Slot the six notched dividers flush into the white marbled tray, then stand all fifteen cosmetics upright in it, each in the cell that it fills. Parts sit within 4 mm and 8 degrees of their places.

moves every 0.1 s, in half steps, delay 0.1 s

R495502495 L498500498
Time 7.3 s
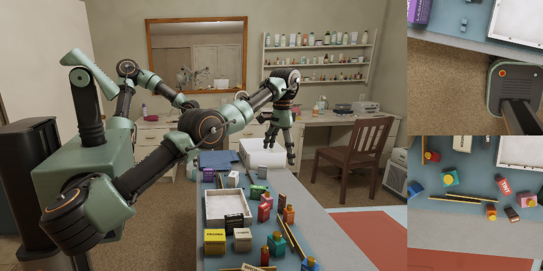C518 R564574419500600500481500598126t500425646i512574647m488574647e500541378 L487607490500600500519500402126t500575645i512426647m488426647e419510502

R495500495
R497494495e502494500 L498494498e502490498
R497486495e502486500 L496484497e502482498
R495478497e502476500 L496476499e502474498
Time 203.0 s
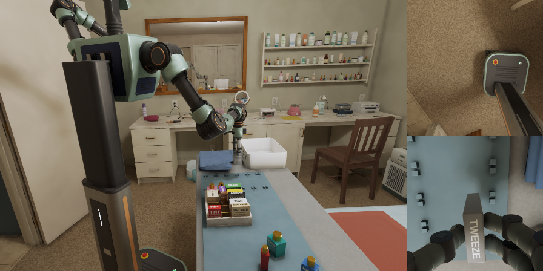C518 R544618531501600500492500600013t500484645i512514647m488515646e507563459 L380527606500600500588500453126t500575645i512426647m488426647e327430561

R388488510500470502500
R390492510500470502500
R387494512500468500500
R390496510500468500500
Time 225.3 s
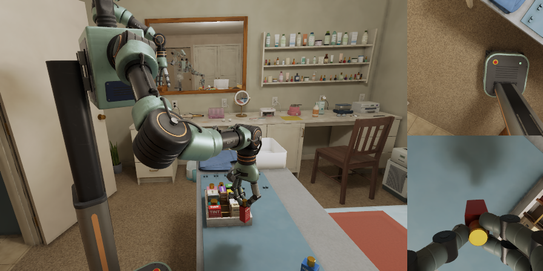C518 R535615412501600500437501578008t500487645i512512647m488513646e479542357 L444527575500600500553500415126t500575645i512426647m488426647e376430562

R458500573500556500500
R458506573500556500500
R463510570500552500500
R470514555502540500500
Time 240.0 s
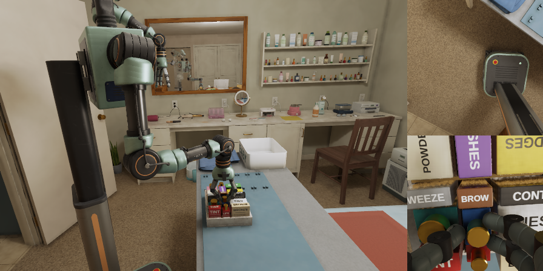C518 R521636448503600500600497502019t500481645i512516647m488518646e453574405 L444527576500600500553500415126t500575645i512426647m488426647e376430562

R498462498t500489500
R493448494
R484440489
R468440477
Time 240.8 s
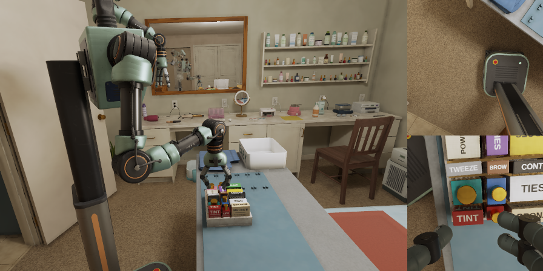C518 R511617441503600500600497502042t500470645i512529647m488529647e447571393 L444527576500600500553500415126t500575645i512426647m488426647e376430562

R457494471
R478502485
R493502494
R500502500
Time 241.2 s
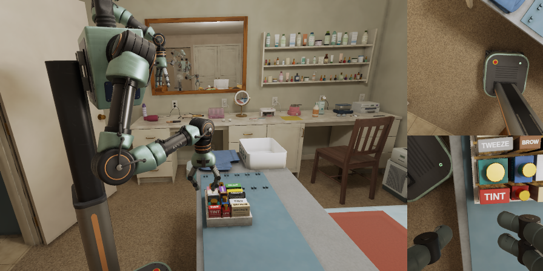C518 R501615435503600500600497502042t500470645i512529647m488529647e440567383 L444527575500600500553500415126t500575645i512426647m488426647e376430562

hold
hold
hold
hold
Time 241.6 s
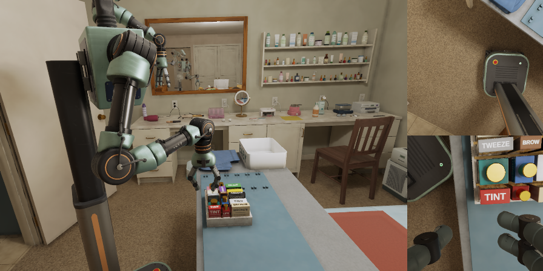C518 R501615435503600500600497502042t500470645i512529647m488529647e440567383 L444527576500600500553500415126t500575645i512426647m488426647e376430562

hold
hold
hold
hold
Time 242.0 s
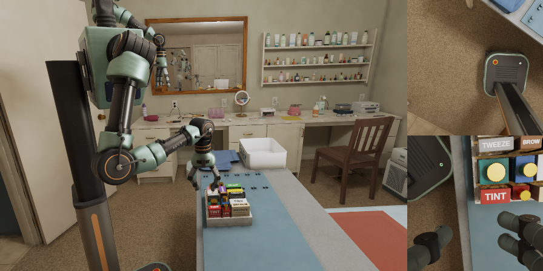C518 R501615435503600500600497502042t500470645i512529647m488529647e440567383 L444527575500600500553500415126t500575645i512426647m488426647e376430562

hold
hold
hold
hold
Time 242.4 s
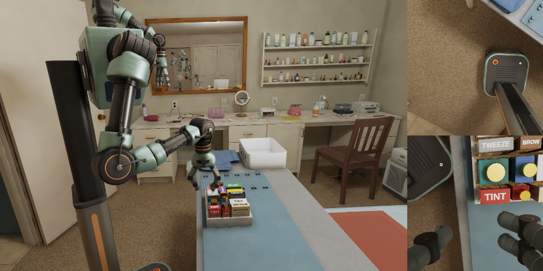C518 R501615435503600500600497502042t500470645i512529647m488529647e440567383 L444527575500600500553500415126t500575645i512426647m488426647e376430562

done
